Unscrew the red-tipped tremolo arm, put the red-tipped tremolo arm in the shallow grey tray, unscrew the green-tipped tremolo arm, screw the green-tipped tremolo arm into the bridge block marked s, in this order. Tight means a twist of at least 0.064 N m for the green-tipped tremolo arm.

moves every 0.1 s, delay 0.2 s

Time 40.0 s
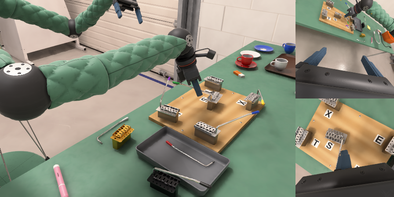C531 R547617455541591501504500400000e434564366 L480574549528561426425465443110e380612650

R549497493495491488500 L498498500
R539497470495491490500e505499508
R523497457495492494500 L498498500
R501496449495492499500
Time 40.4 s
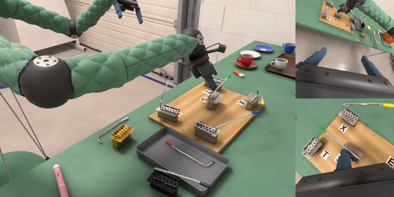C531 R566618462552585502517492402000e441565378 L480574548528561426425465443110e380612650

R478498454495491504500
R459498466494491508500
R448499486494491511500
R450499512495491511500 L499499502
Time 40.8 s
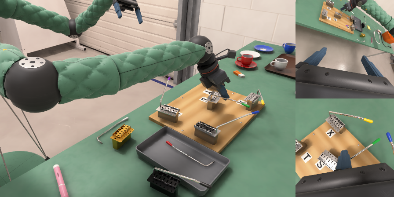C531 R568617444554584502529484406000e435563368 L480574548528561426425466443110e380612650

R458499532495491509500
R477499547495491505500e518498524 L499499502
R497499551495491500500 L499499500
R521498546496491495500
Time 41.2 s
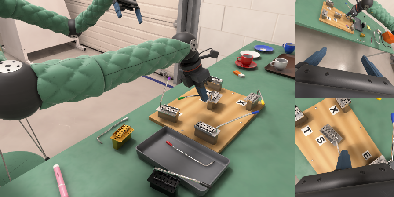C531 R549617446542591502543482412000e430561361 L480574549528561426425466443110e379612650

R539498534496491492500
R549497513496491489500
R549497490495491488500
R537497466495491490500 L498498500
